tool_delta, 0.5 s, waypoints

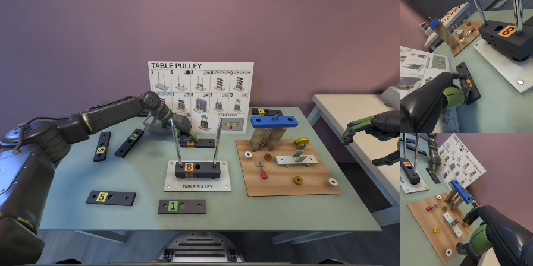R 398 301 209, -1 100 1, -42 -1 91, 53, tips 15 13 124, 23 80 125, 6 81 125, -10 41 66, -22 39 59. L -74 513 410, 0 100 0, -100 0 2, 0, tips 33 -78 94, 28 -110 122, 6 -41 64, -10 -37 59, -22 -37 54. Base. Head 0 49. Camera 522, 0 75 66, 100 0 0

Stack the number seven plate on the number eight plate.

R500500500500500500501t500500500i500500500m500500500r500499499l500500500 L504522500t501499500i500500500m500500500r500500500l500500500 B500500500
